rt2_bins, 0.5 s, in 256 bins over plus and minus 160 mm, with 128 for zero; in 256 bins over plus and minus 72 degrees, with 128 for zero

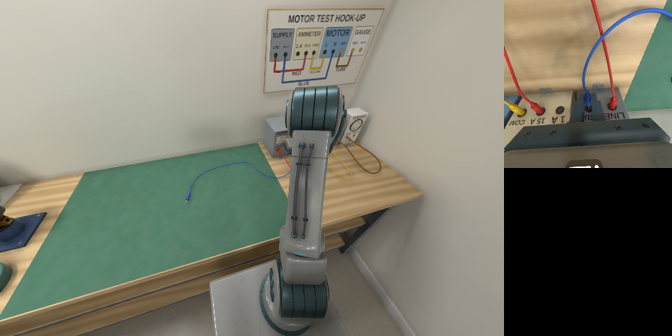R 603 -262 63, 48 -1 -88, 1 100 -1, 11. Base. Camera 2 126 608, 69 -21 -70, -29 -96 0

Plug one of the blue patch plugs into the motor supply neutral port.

0 138 127 128 128 128 128 254 128 128 128
